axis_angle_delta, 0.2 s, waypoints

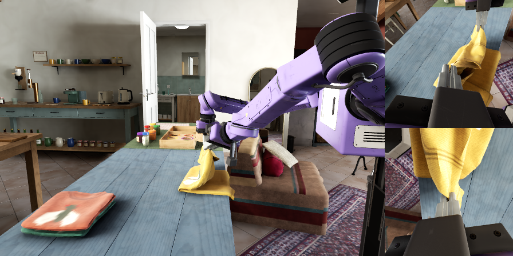R 578 -117 899, 1 0 -100, 91 41 1, 4. L 531 113 971, 61 -62 -49, -79 -48 -38, 3. Base. Camera 379 960 1197, 24 -95 -19, -97 -24 0

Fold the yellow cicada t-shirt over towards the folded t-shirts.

right position: 0.3 0.2 -0.2; rotation: 0.04 0.88 0.47 0.8; gripper: 0.4
left position: 0.3 0.4 -0.4; rotation: 0.68 0.35 -0.64 0.5; gripper: 0.4
base: 8.8 0.0 0.0
